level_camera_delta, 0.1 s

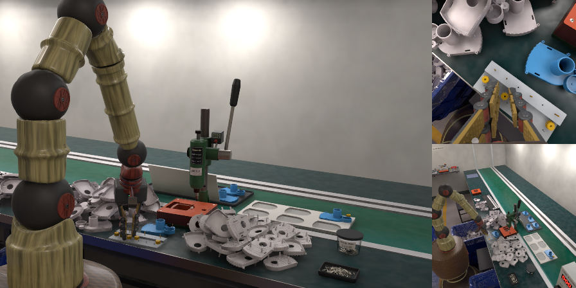R -248 564 1427, -9 95 31, 96 0 28, 17. Base. Camera 596, 1 20 98, 100 -3 0

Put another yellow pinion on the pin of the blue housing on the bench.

R500500500500500500483 B500500500
